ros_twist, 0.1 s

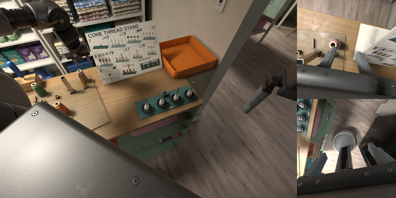R 362 -136 1269, 0 0 -100, 0 -100 0, 110. L 473 655 1023, 21 25 -95, 77 -64 0, 54. Base. Head 29 54. Camera 114 36 1524, 51 29 -81, 49 -87 0

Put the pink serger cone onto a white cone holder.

right_twist: {linear: {x: 0.000, y: 0.000, z: 0.000}, angular: {x: 0.00, y: 0.00, z: 0.00}}
right_gripper: {position: 0.110}
left_twist: {linear: {x: -0.061, y: 0.090, z: -0.071}, angular: {x: 0.02, y: -0.02, z: 0.00}}
left_gripper: {position: 0.054}
cmd_vel: {linear: {x: 0.000, y: 0.000}, angular: {z: 0.00}}
head: {pan: 0.00, tilt: 0.00}
